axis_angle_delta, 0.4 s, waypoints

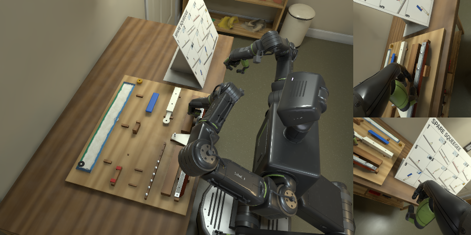R 257 -346 89, 0 1 -100, 98 -20 0, 7, tips 17 31 106, 18 63 108, 6 43 74, -10 40 66, -22 39 60. L 358 -65 42, 10 34 -94, -80 59 12, 5, tips 18 -32 106, 18 -62 108, 6 -43 68, -10 -41 61, -21 -40 56. Base. Camera 289 621 945, 13 -59 -79, -96 -27 4

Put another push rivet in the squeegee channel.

right position: 0.0 0.0 0.0; gripper: 0.8; thumb: 0.0 0.0 0.0; index: 0.0 0.0 0.0; middle: 0.0 0.0 0.0; ring: 0.0 0.0 0.0; little: 0.0 0.0 -0.1
left position: 0.0 0.2 1.7; gripper: 0.6; thumb: 0.0 0.0 0.0; index: 0.0 0.0 -0.1; middle: 0.0 0.0 0.6; ring: 0.0 0.0 0.4; little: 0.0 0.1 0.3
base: 0.0 0.0 0.0
